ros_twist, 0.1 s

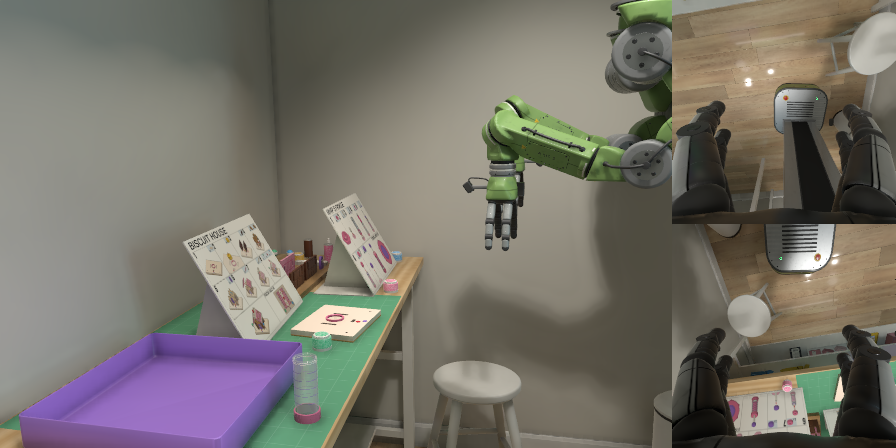R 370 -113 272, 0 0 -100, 0 100 0, 126, tips 18 -74 147, 18 74 147, -18 74 147, -18 -74 147. L 358 145 229, 0 0 -100, 0 -100 0, 126, tips 18 74 147, 18 -74 147, -18 -74 147, -18 74 147. Base. Camera 168 1519 496, 40 -90 -16, -91 -40 -3

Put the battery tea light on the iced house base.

right_twist: {linear: {x: 0.013, y: 0.004, z: -0.004}, angular: {x: -0.02, y: 0.02, z: 0.00}}
right_gripper: {position: 0.126}
right_thumb: {thumb_x: 0.000, thumb_y: 0.000, thumb_z: 0.000}
right_index: {index_x: 0.000, index_y: 0.000, index_z: 0.000}
right_middle: {middle_x: 0.000, middle_y: 0.000, middle_z: 0.000}
right_ring: {ring_x: 0.000, ring_y: 0.000, ring_z: 0.000}
left_twist: {linear: {x: 0.012, y: 0.004, z: -0.005}, angular: {x: -0.02, y: 0.02, z: 0.00}}
left_gripper: {position: 0.126}
left_thumb: {thumb_x: 0.000, thumb_y: 0.000, thumb_z: 0.000}
left_index: {index_x: 0.000, index_y: 0.000, index_z: 0.000}
left_middle: {middle_x: 0.000, middle_y: 0.000, middle_z: 0.000}
left_ring: {ring_x: 0.000, ring_y: 0.000, ring_z: 0.000}
cmd_vel: {linear: {x: 0.137, y: 0.226}, angular: {z: 0.08}}
